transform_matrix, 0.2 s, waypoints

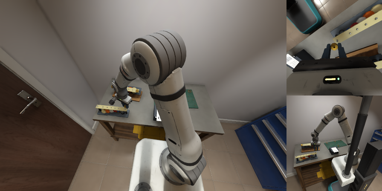R 373 345 138, 0 0 -100, 43 90 0, 24. Base. Head 8 51. Camera -1 160 746, 63 8 -77, 13 -99 0
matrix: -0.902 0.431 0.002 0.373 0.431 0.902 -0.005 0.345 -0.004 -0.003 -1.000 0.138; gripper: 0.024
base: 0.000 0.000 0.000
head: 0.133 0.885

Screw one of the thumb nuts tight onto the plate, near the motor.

matrix: -0.911 0.411 -0.002 0.366 0.411 0.911 -0.002 0.360 0.001 -0.003 -1.000 0.123; gripper: 0.000
head: 0.131 0.885
